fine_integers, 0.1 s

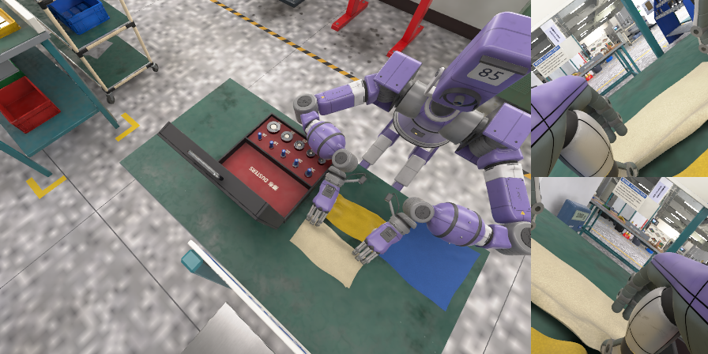R 621 -93 45, 39 7 -92, 90 15 40, 32, tips 15 23 125, 21 70 125, 4 70 125, -13 71 122. L 619 77 44, 39 -7 -92, -90 17 -40, 32, tips 15 -23 124, 21 -71 126, 4 -70 125, -13 -71 122. Base. Camera 948 -50 919, -33 -30 -89, -66 75 -1
62142,-9346,4491,18353,21721,4530,3235,1496,2298,12450,2096,7050,12518,401,7017,12548,-1259,7082,12163,61949,7711,4444,-18144,21872,-4579,3228,1506,-2315,12411,2073,-7056,12551,384,-7031,12510,-1278,-7065,12152,0,0,0

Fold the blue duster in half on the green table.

60680,-8095,7010,18624,22035,3948,3247,1490,2287,12451,2098,7089,12479,406,6995,12575,-1256,7088,12160,60628,8922,7011,-18411,22202,-3977,3274,1519,-2231,12452,2071,-7115,12516,384,-7006,12548,-1275,-7139,12148,-14,21,1
